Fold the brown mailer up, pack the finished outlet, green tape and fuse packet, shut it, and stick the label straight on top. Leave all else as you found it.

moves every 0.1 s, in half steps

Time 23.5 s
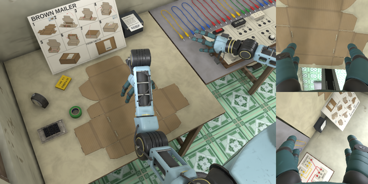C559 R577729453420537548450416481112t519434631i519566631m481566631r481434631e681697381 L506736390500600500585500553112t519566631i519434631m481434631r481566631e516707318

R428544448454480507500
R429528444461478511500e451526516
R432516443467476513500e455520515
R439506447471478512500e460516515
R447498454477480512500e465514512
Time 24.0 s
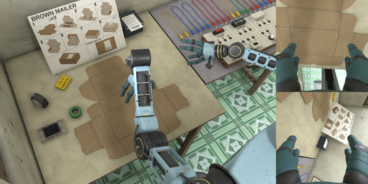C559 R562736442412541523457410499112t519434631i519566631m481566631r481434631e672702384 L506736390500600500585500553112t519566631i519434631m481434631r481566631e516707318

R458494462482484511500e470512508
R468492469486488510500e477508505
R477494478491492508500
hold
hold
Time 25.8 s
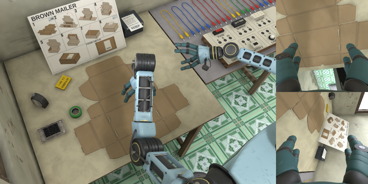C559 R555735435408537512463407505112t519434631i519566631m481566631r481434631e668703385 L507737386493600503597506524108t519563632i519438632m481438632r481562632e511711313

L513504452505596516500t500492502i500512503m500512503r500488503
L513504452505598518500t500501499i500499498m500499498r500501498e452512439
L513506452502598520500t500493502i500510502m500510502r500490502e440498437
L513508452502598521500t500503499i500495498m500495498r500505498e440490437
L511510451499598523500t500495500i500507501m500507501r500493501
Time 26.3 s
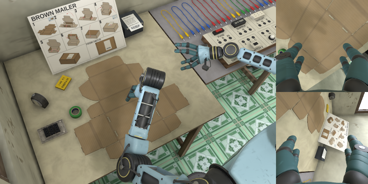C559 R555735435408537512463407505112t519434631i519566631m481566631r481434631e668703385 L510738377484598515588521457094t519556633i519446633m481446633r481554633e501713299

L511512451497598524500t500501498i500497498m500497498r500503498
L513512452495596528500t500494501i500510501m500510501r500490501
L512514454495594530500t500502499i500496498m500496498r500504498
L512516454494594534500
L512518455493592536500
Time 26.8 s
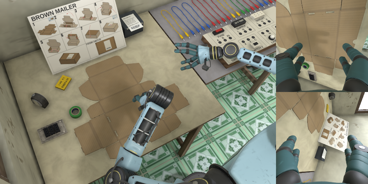C559 R555735435408537512463407505112t519434631i519566631m481566631r481434631e668703385 L512740367478594526534532411093t519556632i519446632m481446632r481554632e492711287

L512520455491592537500t500497499i500501499m500501499r500499499
L512520455490590539500t500494501i500510501m500510501r500490501
L512522455491590541500t500497500i500503500m500503500r500497500
L511522457491588541500t500490501i500514501m500514501r500486501
L511524457491588543500t500501499i500497499m500497499r500503499
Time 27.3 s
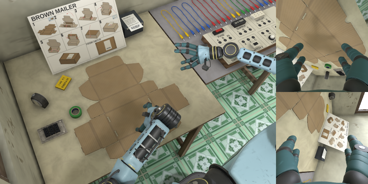C559 R555735435408537512463407505112t519434631i519566631m481566631r481434631e668703385 L514745359472588537463526411083t519550632i519451632m481451632r481549632e486706276

L513522458491586541500m500496499
L511522459491582541500r500507499
L509520463493572536500t500502500
L507516471495560530500
L506510481497538518500
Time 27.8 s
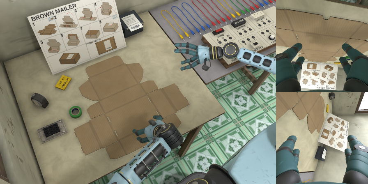C559 R555735435408537512463407505112t519434631i519566631m481566631r481434631e668703385 L516749352472583549416504445090t519553631i519447631m481447631r481553631e482700266

R501498498
L501500496499506502500
hold
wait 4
L501498496
hold
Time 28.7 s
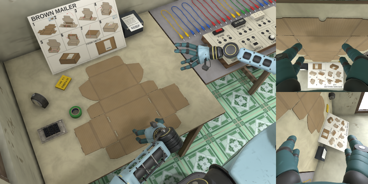C559 R555735435408537512463407505112t519434631i519566631m481566631r481434631e668703385 L517750351473582551412500453090t519553631i519447631m481447631r481553631e482699265

hold
hold
R501506498t500502500i500499500m500499500r500501500 L499532497e501504503
R501514498t500506502i500492503m500492503r500509503 L498566499
R501522498t500504500i500496500m500496500r500505500 L498590499
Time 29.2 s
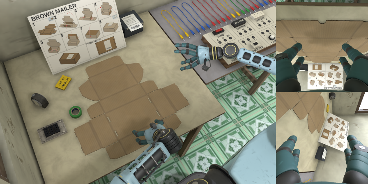C559 R555736435408537512463407505112t519436632i519564632m481564632r481436632e668704385 L516754351473582551412500452090t519553631i519447631m481447631r481553631e482700265

R501524496t500504499i500496499m500496499 L496592499
R501524496t500502499r500501499 L499574497
R501524496t500502501i500497501m500497501r500504501 L501554496
R501524498t500513502i500481503m500481503r500520502 L515530492
R501524498t500504500i500496500m500496500r500503500 L529514486
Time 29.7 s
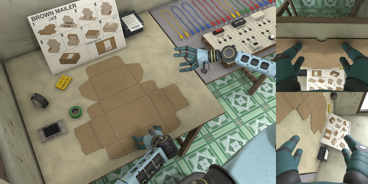C559 R555741435408537512463407505096t519444632i519556633m481556633r481445633e667707384 L516768351473582551412500452090t518554631i519447631m481447631r481553631e485705265

R501524498r500500498 L541508482
R501524498t500500499i500500499m500500499r500500499 L546508479
R501524498t500512501i500483501m500483501r500518501 L546508479
R501524498t500503499i500498499m500498499r500503499 L546508479t501497501
R501524498t500499499i500502499m500502499r500499499 L547508477
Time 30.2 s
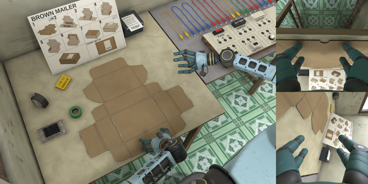C559 R555746435408537512463407505075t519453632i519545633m481545633r481457633e665710382 L525768347473582551412501452091t518555631i519448631m481447631r481553631e487708266

R501524498t500508500i500490499m500490499r500510499 L547508477i500499501
R501522498t500504500i500498499m500498499r500501499 L548508479t501496501
R501524498t500500499i500502499m500502499r500499499 L546508479i500499501
R501524498t500498499i500503499m500503499r500495499 L548508479t502496500
R501524498t500504500i500497500m500497500r500502500 L549510478i500498500
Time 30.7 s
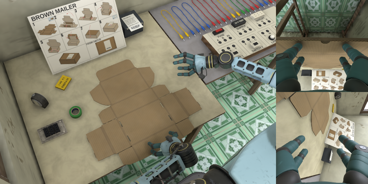C559 R555752435408537512463407505076t519454631i519546631m481546631r481455631e663713380 L534768343473582551412500452090t518554631i519447632m481447631r481553631e491713267

R501522498t500507500i500489500m500489500r500511500 L546510479
R501522498t500504500i500496500m500496500r500504500 L539510481e519518512
R501524498t500510499i500486499m500486499r500514499 L527512487500500500500
R501522496t500499500i500502500m500502500r500497500 L515512492
R501516498t500498500r500496500 L508510496t500498501i500501500
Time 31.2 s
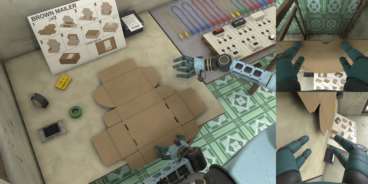C559 R555757435408537512463407505055t519463631i519535631m481535631r481466631e660715379 L541770340473582550412500452090t519552631i519446631m481447631r481553631e494717269

hold
hold
hold
L501502498i500501500
Lt500498501
hold
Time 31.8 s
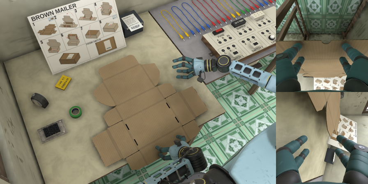C559 R555758435408537512463407505065t519459631i519541631m481541631r481459631e660716378 L542771340473582550412500452090t519553631i519446631m481447631r481553631e495717269

Lt499498500
hold
R500498500 Li500501499
Lt500499500
hold
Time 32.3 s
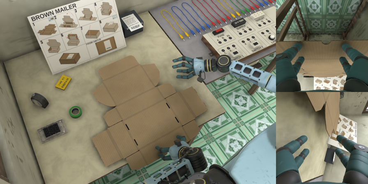C559 R555758435408537512463407505065t519459631i519541631m481541631r481459631e660716379 L542771340473582550412500452089t518552631i519447631m481447631r481553631e495717269

Li500501500
R501500498
hold
R487502500500498500500 Lt501498500i500502501m500502500r500498500
R462508507501494503500 L498504499i500503501
R436510505501492504500e423508512 Lt501497500
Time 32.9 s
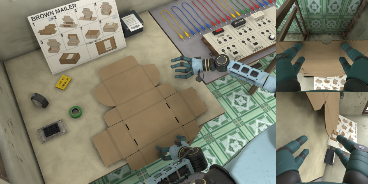C559 R552759436407536510464407504065t519459631i519541631m481541631r481459631e657716379 L542771340473582550412500452088t519552631i519448631m481449631r481552631e495717269

R415510498500492506500e408506511
R403506489501494504500 Li500503501
R399502481 Lt500498501
R399500475 L501502498i500504501
R401498473
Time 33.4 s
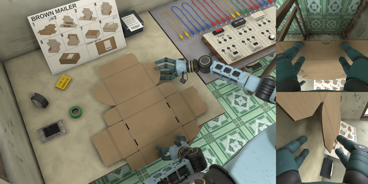C559 R532760433406534506467406503065t519459631i519541631m481541631r481459631e638717380 L542771340473582550412500452087t519551631i519449631m481449631r481551631e495717269

R407498475 L500494500
R417498476 L498480499
R439500481 L493468502502500501500t500495500i500505500m500505500r500495500
R466498489 L484464505505498504500t500496500
L474470509511498505500t500501500i500500499m500502500r500499500
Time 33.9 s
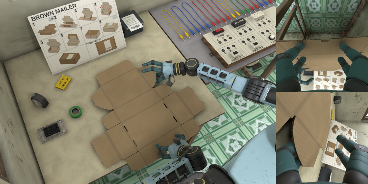C559 R518760430406534507466406503066t519459631i519541631m481541631r481459631e624715378 L540766341472581551412500452078t519547631i519453631m481453631r481548631e494716269

L465476512514498509500t500490500i500516500m500517500r500483500
L456484513518498510500t500496500i500504500m500505500r500495500
L450490514518498510500t500497500i500504500m500504500r500496500
L448494513520498510500t500496499i500506499m500506499r500494499
L446494512520498510500t500498500i500499500m500499500r500501500
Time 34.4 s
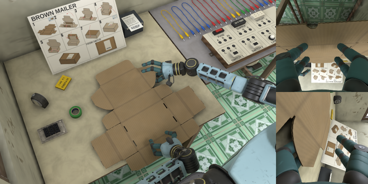C559 R518760430406534507466406503066t519459631i519541631m481541631r481459631e624715378 L530764344466572560413500451063t519541631i519462631m481462631r481538631e490712265

L448494513519498512500t500496500i500504500m500504500r500496500
L447494515519498512500t500499500i500502500m500502500r500498500
Rt500500501 L447496515521498513500t500492500i500513499m500513499r500487499
L447500515522498511500t500496500i500502500m500501500r500498500
L455510511520498510500t500491499i500512498m500511498r500488498
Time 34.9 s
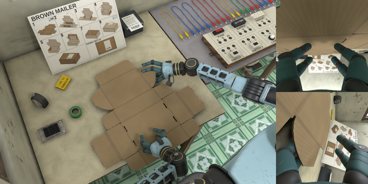C559 R518760430406534507466406503066t519459632i519541631m481541631r481459631e624715378 L518763348460560569414500450050t519535631i519468631m481468631r481532631e487708260

L469522507516498509500t500501500i500496500m500496500r500504500
L485534502511498505500
L496538499507498504500e508512509
Rt500500499 L501530498
L501520498i500497500
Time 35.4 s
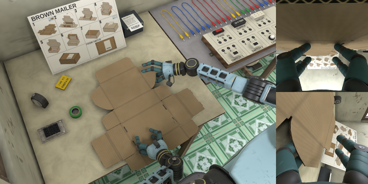C559 R518760429406534507466406502067t519458631i519541631m481541631r481459631e624715378 L515767348456552573414501448052t518535631i519467630m481465631r481535631e488709260

L501518498
L499516497498502499500i500496501
Rt500502500 Li500495501
hold
R497498501t500499500i500503500m500502500r500497500 L501516498t502501500i500495501
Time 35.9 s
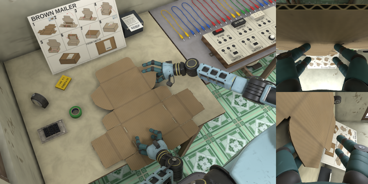C559 R518760429406534507466406503067t519458631i519541631m481541631r481459631e623715378 L515767348456552573414501449052t518535631i519467630m481465631r481535631e488709260

R491498501501498498500t500499500 Li500494501
R484498499m500502500r500498500 Lt502502500
R477498499500496500500
R478496497499494502500 Lt502502501i500493502
R485480493500492508500 Li500492502
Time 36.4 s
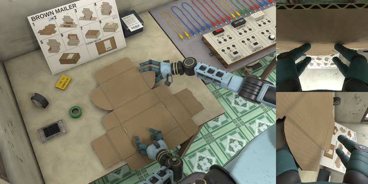C559 R515760429406533504467406501071t519456631i519543631m481543631r481457631e618713378 L515767348457552574414501449052t518535631i519467631m481465631r481535631e488709260

R499460489499492516500t500496501i500505500m500505500r500495500
R514438483499490529500t500496501 Li500491501
R524424476499486537500t500497501e552530495 Lt502502501
R532420470499482544500e549530492 L501518498i500490500
R538422466498480547500e539526489
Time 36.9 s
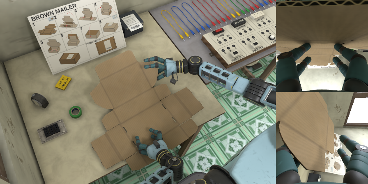C559 R519746425401511495489401500083t518449631i519548631m481547631r481452631e625716377 L515767348456552573414501448052t518535631i519467631m481465631r481535631e488709260

R542428461496476547500t500502500 Li500489500
R543436455495470544500t500503500
R545444445494464534500t500504500
R543450436495462522500 Li500488500
R542458427498460508500t500504501 Lt503503500
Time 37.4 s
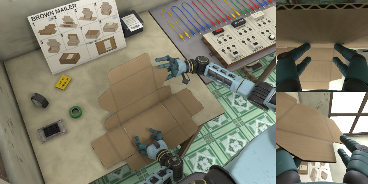C559 R528733414404486474513401503082t518450631i519548631m481547631r481452631e630720375 L515767348456552573414500448052t518535631i519466631m481465631r481535631e488709260

R540466420502462494500
R534478416507464479500t501504500 Li500488500
R528488417513472466500e573488521 Li500487500
R526502418519480458500
R524514417523488455500t500503500i500496500m500497500r500503500
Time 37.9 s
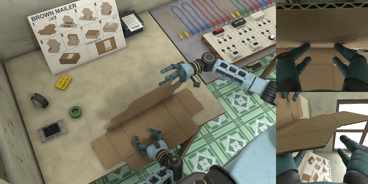C559 R535730397411507455494400496077t519455631i519548631m481547631r481452631e644719378 L515767348456552573414500449052t519535631i519466631m481465631r481535631e488709260

R525526420523492455500t500506500i500491500m500491500r500510500
R524536424523494455500t500514499i500478499m500478499r500522499 Lt502504500i500486500
R520538435520496462500t500499500i500500499m500500499r500500499 Lt502504501i500486501
R516534448516496469500t500493500i500506500m500506500r500494500
R510522468510498480500t500489500m500510500 Li500485501
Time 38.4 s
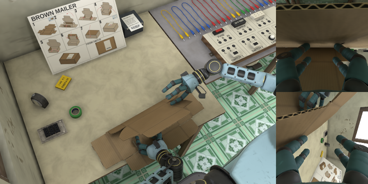C559 R539737382419538455467408481068t519458631i519542631m481541631r481459631e655714382 L515767348456552574414500449053t519535631i519465631m481465631r481535631e488709260

Rt500492500r500495500
Rt500494500 Lt503505500i500486500
hold
Li500486500
Rt500498500
Rt500499500 Lt502505501
Rt500500499
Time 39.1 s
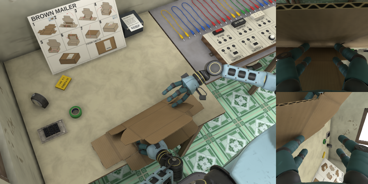C559 R540738381420541456464409480076t518453631i519545632m481544631r481456631e656713382 L515767348457552574414500449055t519535631i519464631m481465631r481535631e488709260

hold
Rt500500499
R497504501t500501500
Lt502506500
hold
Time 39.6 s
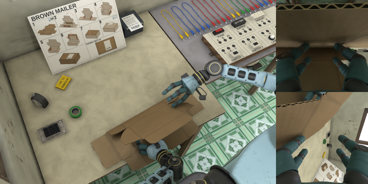C559 R540739381420541456464409480074t518455631i519545632m481544631r481456631e656713382 L515767348456552574414500449055t519535631i519464631m481465631r481535631e488709260

Li500487499
hold
hold
R491484522492500512500t501495500i500504500m500505500r500496500 Li500489500
R484470545485502527500t501494500 Li500491500
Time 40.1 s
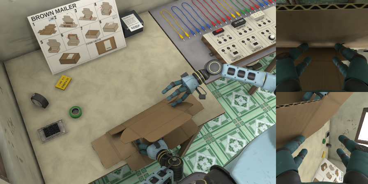C559 R539737383419538455467407482077t519453631i519546632m481546631r481454631e655713382 L515767348456552574414500449058t518536631i519462631m481465631r481535631e488709260

R478460571477504541500t500494500 Lt503505500
R478462585474506549500t500496500r500498500 Li500492500
R478470596473510552500
R484482600475514553500e424520482 Li500493500
R489496601479520546500 Lt503505501i500493501
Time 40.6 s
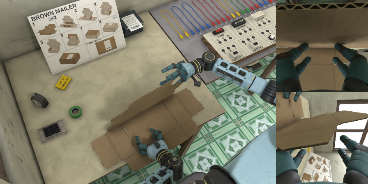C559 R535730402410500456500400500084t519448631i519548632m481549631r481452631e644719378 L515767349457552574414500449058t519536631i519462631m481465631r481535631e488709260

R496506599484526537500t500501500 Li500494501
R507514592490528524500t500502500
R522518584494526513500 Li500495501
R545514577499520504500t500502500
R566508571
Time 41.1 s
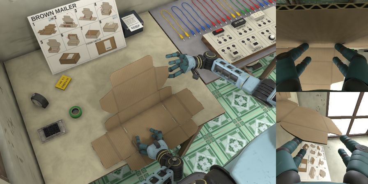C559 R540732421405485471515401504082t519451631i519548632m481549631r481452631e635718378 L516767349457552574414500449057t519536631i519462631m481465631r481535631e488709260

R583504564500506500500 Li500496500
R584504553501502496500 Lt503504500
R566512510510500480500e576498505
R545520462521500458500t500504500i500496500m500496500r500504500 Li500497500
R530530417531500441500 Li500497501
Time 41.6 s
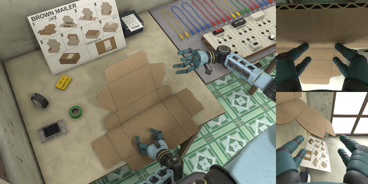C559 R554735425404500472500400497078t519453631i519547632m481547631r481453631e647717380 L516767349457552574414500449058t519537631i519463631m481465631r481535631e488709260

R525534395536500432500t500501500i500499500m500499500r500501500
R522538383537498428500t500508500i500490500m500489500r500511500 Lt503503500
R518538382537498428500t500505500i500497500m500496500r500505500 Li500498501
R508540387537496428500i500496500m500496500 Lt503502500
R492540397537496428500t500505500i500494500m500493500r500507500
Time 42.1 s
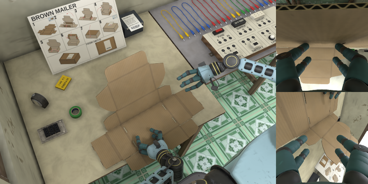C559 R558745401419555479452417471065t519459631i519541632m481541631r481460631e671708381 L516767349457552574414500450057t519537631i519463631m481465631r481535631e488709260

R462542415533494427500t500501500i500499499m500499500r500500499
R432544430532492424500t500504500i500496499m500496500r500504500 Lt502501500
R409546442531492422500t500504500i500495500m500495500r500505500 Lt502501500i500499500
R399546447533492422500t500511499i500484498m500484498r500517498 Lt502501501
R397546449533490422500t500505500i500493500m500493499r500507500
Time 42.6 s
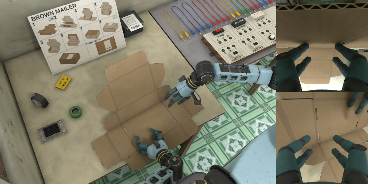C559 R544756388460591492421462453045t519469631i519530631m481529631r481471630e647706389 L516767349457552574414500449057t519536631i519462631m481465631r481535631e488709260

R401548448532490426500t500498500i500503500m500503500r500496500 Lt503501501i500500501
R419552456525492439500 Li500501501
R442558465519494453500
R467556479m500503500 Lt503501500i500502500
R487552489506498487500r500499500 Li500503500
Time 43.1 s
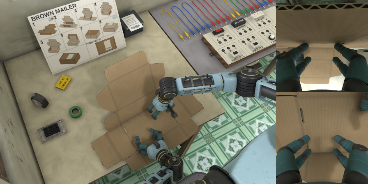C559 R531767381496600505416499446054t519465631i519535631m481535631r481465631e610703381 L515767348457552574414500449057t519536631i519462631m481465631r481535631e488709260

R495542496
R501534498 Li500504500
R500522500
Li500504500
R500518500 Li500505500
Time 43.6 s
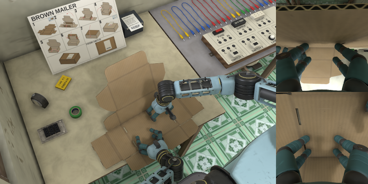C559 R531770380497600506416500446054t519465630i519535630m481535631r481465631e608704378 L516767349457552574414500449057t519536631i519462631m481465631r481535631e488709260

Ri500501501 Lt503500500
Rt500499501
Li500506500
Ri500502502 L497512497497498497500t501496500i500507500m500506500r500494500
L495500496497496497500t500487498i500520497m500519497r500481497
Rt499500501 L493484496497494497500t500479495i500533491m500531491r500469491
Ri500503502 L491466495497492497500t500479494i500533490m500526491r500473491
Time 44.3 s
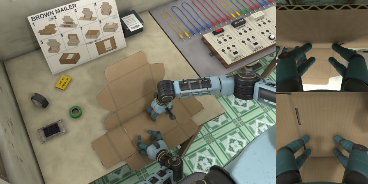C559 R531770380497600505416500446054t519464631i519534631m481535631r481465631e608704378 L515767348456553573415500448031t518525629i519477629m481481628r481519628e488709260

L498460493492498506500t500508502i500490502m500486503r500514503
Ri500504502 L511470487484512518500t500516504i500478506m500476506r500524506
Ri500505502 L521482481478524531500t500511504i500482506m500481506r500519506
L526490477474530538500
Ri500505502 L529492475470534541500i500499500r500501500
